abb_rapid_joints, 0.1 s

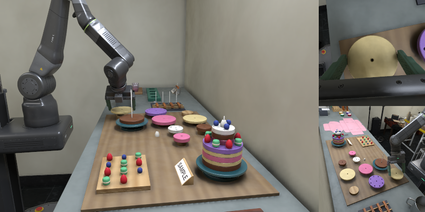R joints 14 31 104 40 55 58, 424 -18 61, 8 52 -85, 99 -15 0, 102. Torso joints 449. Base. Camera 423 -1140 357, 15 96 -25, 99 -16 0
MoveAbsJ [13.7,31.2,104.4,40.3,54.8,58.2], vmax, fine, tool0;
g_MoveTo 102.3;
Set_torso [449.1];
Set_base [0.0,0.0,0.0];

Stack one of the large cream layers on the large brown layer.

MoveAbsJ [13.3,25.3,102.9,37.4,60.4,63.8], vmax, fine, tool0;
g_MoveTo 94.4;
Set_base [0.0,0.2,0.0];
